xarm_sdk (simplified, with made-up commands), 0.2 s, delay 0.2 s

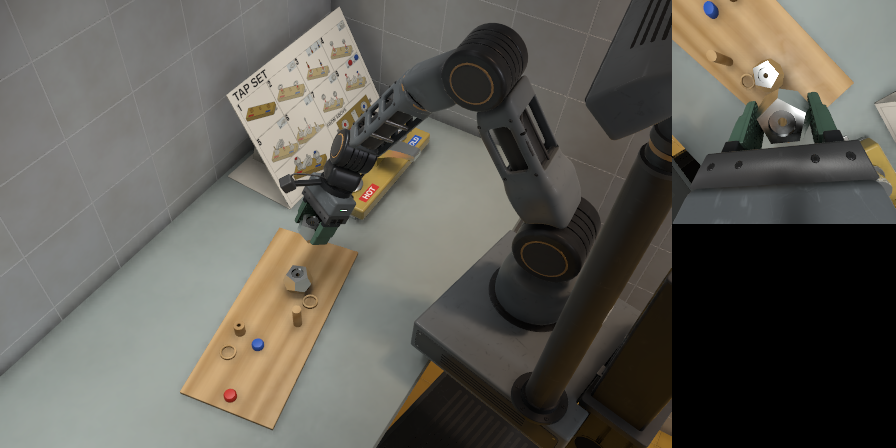R 463 168 970, 13 48 -87, 96 -27 0, 54. Base. Camera -149 724 1938, 46 -47 -76, -71 -70 0
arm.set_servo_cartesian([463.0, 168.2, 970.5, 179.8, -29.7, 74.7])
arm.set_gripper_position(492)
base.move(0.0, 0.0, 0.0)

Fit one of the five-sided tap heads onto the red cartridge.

arm.set_servo_cartesian([510.8, 60.7, 990.0, 180.3, -29.4, 69.3])
arm.set_gripper_position(403)
